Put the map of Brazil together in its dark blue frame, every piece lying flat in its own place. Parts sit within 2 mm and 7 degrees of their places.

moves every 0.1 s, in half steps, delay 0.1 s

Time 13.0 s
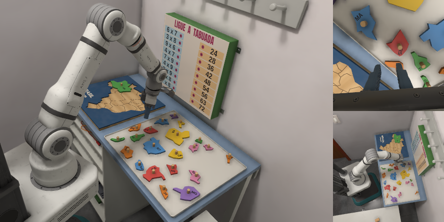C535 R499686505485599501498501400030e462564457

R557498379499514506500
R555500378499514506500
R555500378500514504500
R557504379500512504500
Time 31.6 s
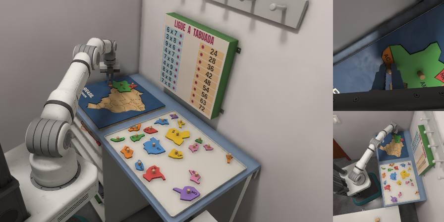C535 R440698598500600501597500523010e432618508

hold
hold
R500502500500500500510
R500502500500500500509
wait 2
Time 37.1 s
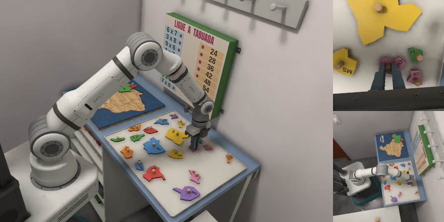C535 R555700474500600500577499564011e493579444

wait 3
R500492500
R500482500
R499466502
R494454506500502500500
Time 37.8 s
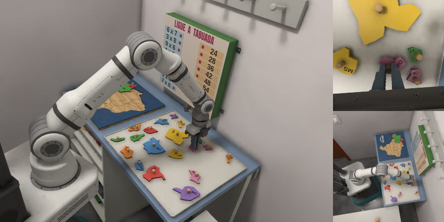C535 R555698474500600500577500564010e492578444

R482448520500512500500
R464452537500526500500
R441462561500540500500
R424474581500552500500
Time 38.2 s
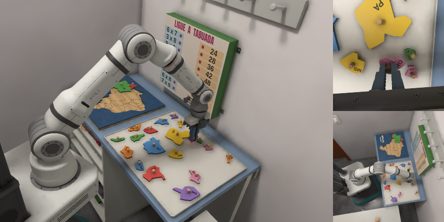C535 R551688478500600500583499556010e486573444

R412486591500560500500
R408496593500562500500
R407500595502562501500
R409500596502564501500
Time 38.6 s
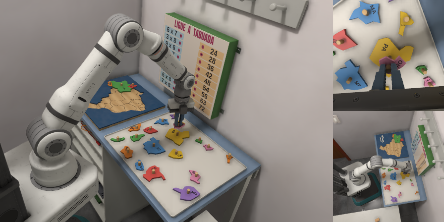C535 R533685497501600500598499518010e475569452

R409500596502564501500
R407500595502564501500
R407500595502564501500
R409500596500564500500
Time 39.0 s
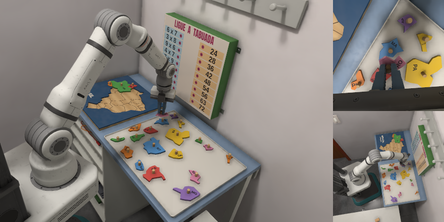C535 R513685517501600500596499471010e466569462

R408500598500564500500
R406500597502564501500
R407500595502564501500
R410498594502564501500
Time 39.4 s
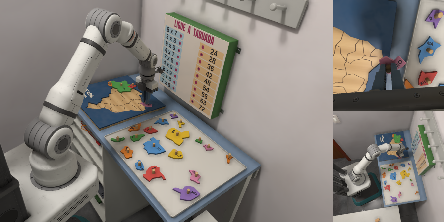C535 R493685538501600499572499431010e457572472

R409500596502564501500
R409500596502564501500
R409504596502564501500
R409508596502564501500
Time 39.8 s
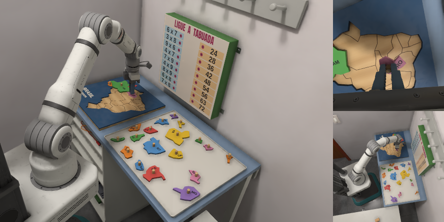C535 R473685559500600499533499406010e448579483

R410512594502562501500
R414514590502558501500
R431518572502548501500
R450518550500534500500
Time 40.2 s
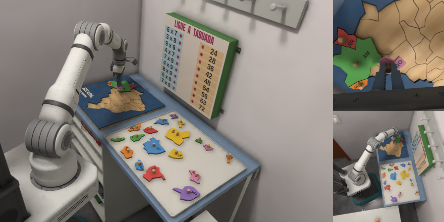C535 R454687579499600499488499401010e439591495

R473512529500520500500
R489508512
R499504502502502501500
hold
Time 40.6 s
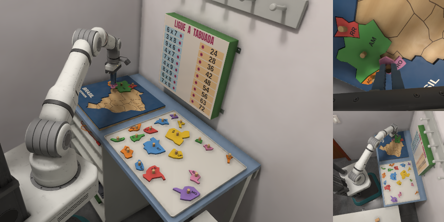C535 R447690586499600499471499404010e436599500

hold
hold
R498506499
R498514499
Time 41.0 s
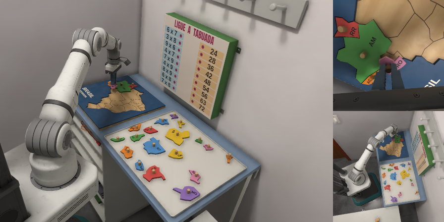C535 R447690586499600500471499404010e436599500

R500524500
R501526498
R501522498
R500518500
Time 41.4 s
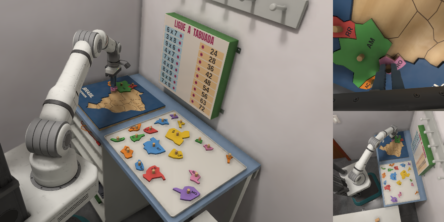C535 R447695586499600500471499404010e436601501

R500514500
R500508500
hold
hold
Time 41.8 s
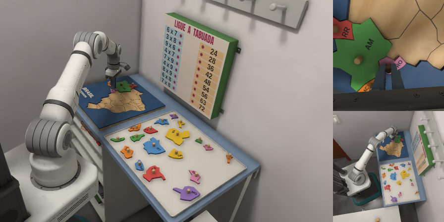C535 R447698586499600500471499404010e436602501

R500500500501500498510
R500500500500500500509
R498500499500500500500
R500500500
hold
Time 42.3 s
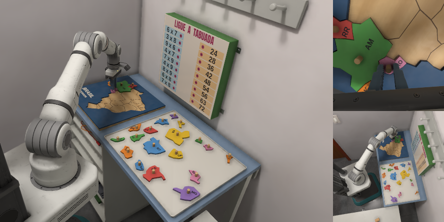C535 R447698586499600500471500404019e436602501

hold
hold
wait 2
R500492500
R500484500
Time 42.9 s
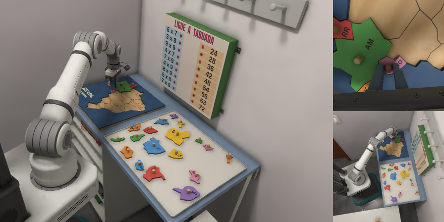C535 R447698586499600500471500404019e436602501

R501474498
R506466494
R519462478
R537462461500498500511
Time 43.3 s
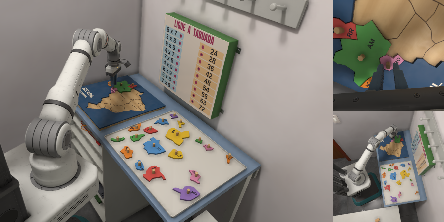C535 R448692585499600500471500404019e436599500

R561470438500496500500
R578480420500494500500
R589490407500494500500
R592494402498494499500
